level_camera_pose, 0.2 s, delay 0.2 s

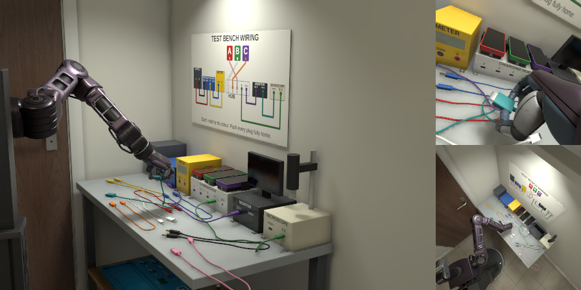R -185 421 1580, -4 96 27, 99 0 15, 8, tips 15 25 90, 15 52 91, 5 38 52, -9 37 47, -18 35 42. Base. Camera 523, 0 19 98, 100 0 0
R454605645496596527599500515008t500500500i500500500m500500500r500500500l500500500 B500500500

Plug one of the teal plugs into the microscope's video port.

R469606624504596527599500485000t501509496i502491496m500501499
